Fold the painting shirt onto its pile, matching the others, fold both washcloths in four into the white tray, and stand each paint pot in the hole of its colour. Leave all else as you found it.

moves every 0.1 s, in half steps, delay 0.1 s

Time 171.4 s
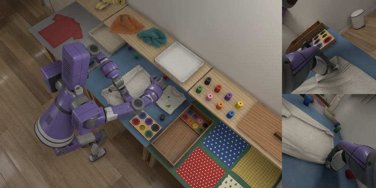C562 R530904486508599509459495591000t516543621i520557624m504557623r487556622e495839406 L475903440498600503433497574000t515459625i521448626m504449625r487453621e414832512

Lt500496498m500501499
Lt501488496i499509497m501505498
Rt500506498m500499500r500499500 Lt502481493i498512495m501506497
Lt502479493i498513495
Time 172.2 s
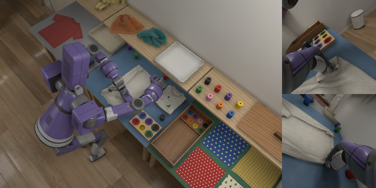C562 R530904486508599509459495591000t516544622i521557624m504555623r487554621e495839406 L475901440498600502433497574000t514456625i521449626m503452625r487453621e414831512

R496488502497500498500i499492498m500498500r500499500 L499466504497500498500
R497486505496500495500t501508497 L499462502
R498486503r500499500 L499468502498500499500t501500500i500500499m501497500r500496500
R498488503497500498500i500492497m500498499r500498500 L499472502498500499500t501501499
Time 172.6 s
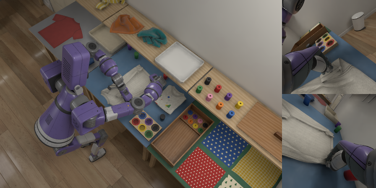C562 R529901487511599507458498591000t516543622i521556625m504554624r487553621e496836405 L475894441499600501432499574000t514456625i521449626m503452625r487453621e413828514

R496494502t501509496i500491497 L499480502i500501499
R498496503 L499490502
Lt501495498i499504499m500501499
Ri499492497 Li499505499
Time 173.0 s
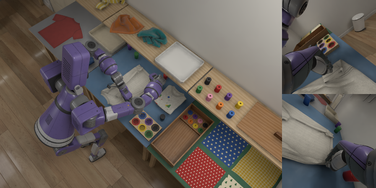C562 R529900487511599505459500591000t516543622i521555625m504553623r487551621e497835405 L475891441499600500432500574000t514458625i521448626m504450625r487449621e412826515

L500500500
Li500504499
Lt501496499
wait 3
Li499503499
Lt501497499
Li500502499
hold
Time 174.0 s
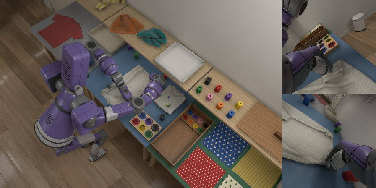C562 R529900487511599505458500591000t516543622i521555625m504553623r487551621e497835405 L475891441499600500432500574000t514458625i521448626m504450625r487449621e412826515

hold
Lt500496499i500503499
hold
Li499503499
hold
hold
hold
Li500503499
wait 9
Lt501497498
hold
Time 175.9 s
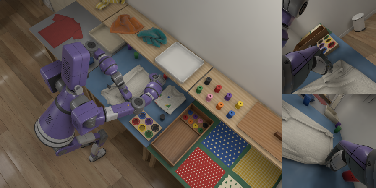C562 R529900487511599505458500591000t516543622i521555625m504553623r487551621e497835405 L475891441499600500432500574000t514457625i522448626m504450625r487449621e412826515

hold
L500500500500492500500t500496499
L498500499501482498500t500499500i500500499m500498501r500497501
L496500499501474498500t500508501i501491501m500490501r500491501
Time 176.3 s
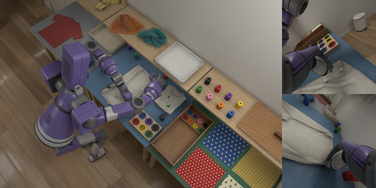C562 R529900487511599505458500591000t516543622i521555625m504553623r487551621e497835405 L475891441499600500430500571000t514458624i522448626m504450625r487449621e412826515

L496502499503468500500t500517500i500486501m500485501r500488500
L496502499503464500500t500518500i500484501m500488500r500484500e501510498
L497502498503462500500i499489499m500489500r500489500
L496502499503462500500r500493500
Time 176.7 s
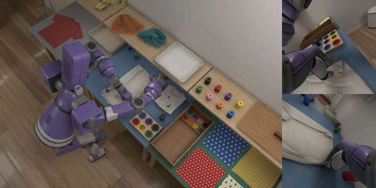C562 R529900487511599505458500591000t516543622i521555625m504553623r487551621e497835405 L474891441500600502416499554023t514473624i522434627m504436626r487435622e411828515

L496502499503462500500t501501500i499498499r500497500
L496502499503464500500
L495504497501464498500
L495504497501464498500
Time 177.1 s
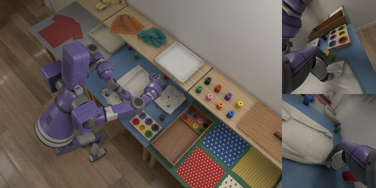C562 R529900487511599505458500591000t516543622i521555625m504553623r487551621e497835405 L473892441500600503405499530030t515476624i521431625m504431626r487430622e412833513

L495504497503462500500
L495504497503464500500
L498506496503464500500e523514475
L496508495503464500500
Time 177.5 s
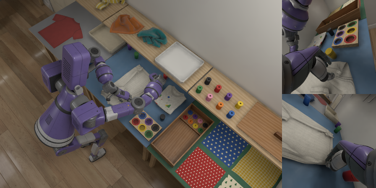C562 R529900487511599505458500591000t516543622i521555625m504553623r487551621e497835405 L472893441499600504400499504030t515476624i521431625m504431626r487430622e415838509

L495506497503464500500
L495508497503464500500
L496508495504462498500
L496510495504464498500
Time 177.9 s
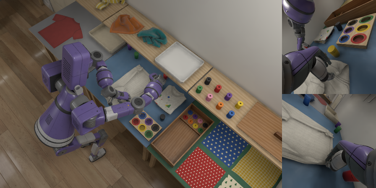C562 R529900487511599505458500591000t516543622i521555625m504553623r487551621e497835405 L471894440499600506403500475030t515476624i521431625m504431626r487430622e420843502

L495514494504464498500e522520462
L496518495505468496500
L496524495504472498500
L497530498503484500500
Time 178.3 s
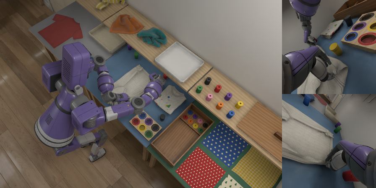C562 R529900487511599505458500591000t516543622i521555625m504553623r487551621e497835405 L470897439499600508411503455030t515476624i521431625m504431626r487430622e423846496

L500532500
L502522501
L500510500500500500500
hold
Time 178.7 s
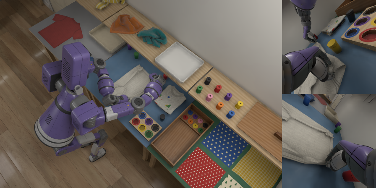C562 R529900487511599505458500591000t516543622i521555625m504553623r487551621e497835405 L470902439499600509413503451030t515476624i521431625m504431626r487430622e423850493

hold
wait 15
L498500499t500497500i500501500m500501500r500505500
Lt501492499i500504499m500503499r500507500
L498500496t501486497i500508498m500505498
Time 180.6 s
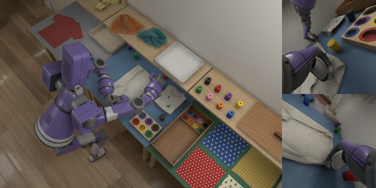C562 R529900487511599505458500591000t516543622i521555625m504553623r487551621e497835405 L470902439499600509413503451028t515474624i521431625m504431626r487432622e423851493

Lt501485496i500509498m500505498
L498500496m500504499r500502500
L498500496t500494498i500504499m500503500r500502500
L498500496t500497499i500503500m500503500r500503500
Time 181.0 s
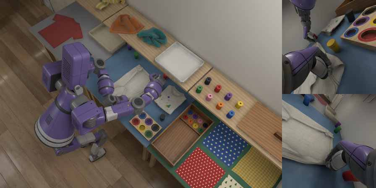C562 R529900487511599505458500591000t516543622i521555625m504553623r487551621e497835405 L470902438499600509413503451006t516459621i521440623m504437624r487437622e423851493

L498500496t500498500
L498500496t500498500i500502500m500502500r500502500
Lt500497500i500503500m500502500r500502500
Lt500496499i500503499m500503500r500502500
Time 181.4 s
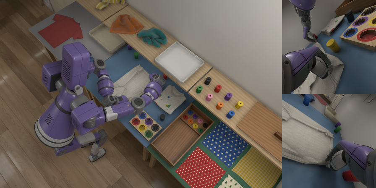C562 R529900487511599505458500591000t516543622i521555625m504553623r487551621e497835405 L469902437499600509413503451002t516457620i521442624m504440624r487440622e424851492

Li500504499r500502500
Lt500496499i500504499m500503500r500503500
Li500505499
Lt500495499
